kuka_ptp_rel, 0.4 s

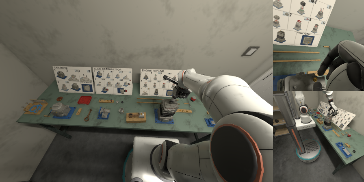R joints 14 -12 134 -27 43 22, 450 -108 1044, -19 12 -97, 78 -58 -23, 6, tips 23 47 155, 25 87 156, 9 61 101, -13 57 88, -31 56 80. Torso joints 571. Base. Head 3 49. Camera 18 160 1634, 65 3 -76, 5 -100 0

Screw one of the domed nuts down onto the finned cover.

PTP_REL {A1 5.61, A2 1.29, A3 -1.30, A4 21.54, A5 -1.80, A6 -43.38}
GRIP(5.7)
SET_thumb({thumb_x 0.9, thumb_y -0.1, thumb_z 0.0})
SET_middle({middle_x 0.0, middle_y -0.5, middle_z 1.1})
SET_ring({ring_x -1.0, ring_y -0.7, ring_z 3.9})
SET_little({little_x 0.3, little_y -0.3, little_z 2.9})
